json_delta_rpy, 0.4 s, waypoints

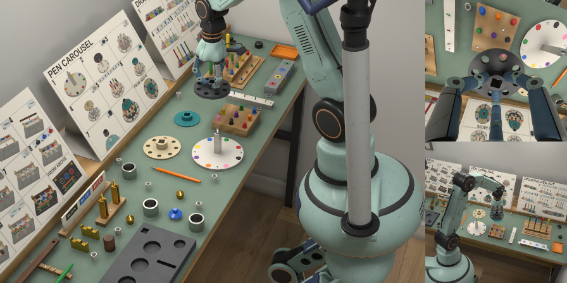R 375 -266 157, 0 0 -100, 40 91 0, 28, tips 0 -22 146, 19 12 146, -18 11 146. Base. Camera -34 1311 1187, 20 -77 -61, -97 -25 0

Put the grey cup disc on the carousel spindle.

{"arm": {"position": {"x": -56.8, "y": 152.5, "z": -16.2}, "rotation": {"roll": -0.1, "pitch": 0.4, "yaw": 0.5}, "grip": 0.10, "thumb": {"thumb_x": 0.0, "thumb_y": 12.5, "thumb_z": -4.9}, "index": {"index_x": -16.6, "index_y": -10.3, "index_z": -8.0}, "middle": {"middle_x": 15.6, "middle_y": -8.2, "middle_z": -7.8}}, "base": {"forward": -0.1, "left": -0.1, "turn_left": 0.0}}
